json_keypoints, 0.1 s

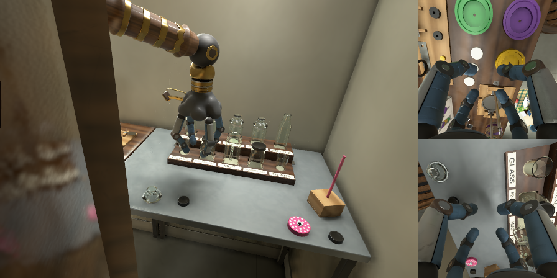R 526 -140 135, 0 0 -100, 50 -86 0, 59, tips 0 -39 179, 39 0 179, 0 40 179, -39 0 179. L 574 355 167, 0 0 -100, -71 -71 0, 59, tips 0 39 179, 40 0 179, 0 -39 179, -39 0 179. Base. Camera -99 -190 493, 88 3 -47, 7 -99 7
{"right": {"points": [526.5, -139.5, 254.9, 506.5, -105.4, 134.9, 546.4, -173.9, 134.9], "thumb": [0.0, -39.3, 179.1], "index": [38.8, 0.3, 179.1], "middle": [0.2, 39.5, 179.0], "ring": [-39.1, 0.0, 178.7]}, "left": {"points": [574.3, 354.9, 286.9, 546.1, 327.0, 167.0, 602.0, 382.7, 166.8], "thumb": [0.0, 39.2, 178.5], "index": [39.6, 0.0, 178.9], "middle": [0.0, -39.3, 178.9], "ring": [-39.3, 0.0, 178.9]}, "base": [0.0, 0.0, 0.000]}

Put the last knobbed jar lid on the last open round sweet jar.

{"right": {"points": [487.2, -99.1, 232.5, 466.9, -64.6, 112.6, 507.9, -132.4, 112.3], "thumb": [0.0, -39.4, 179.0], "index": [38.9, 0.3, 179.0], "middle": [0.3, 40.1, 179.1], "ring": [-39.5, -0.3, 178.7]}, "left": {"points": [574.5, 354.8, 286.9, 546.3, 327.0, 166.9, 602.2, 382.7, 166.8], "thumb": [0.0, 39.4, 178.6], "index": [39.9, 0.0, 179.0], "middle": [0.0, -39.7, 179.0], "ring": [-39.7, 0.0, 179.0]}, "base": [0.0, -0.1, 0.000]}
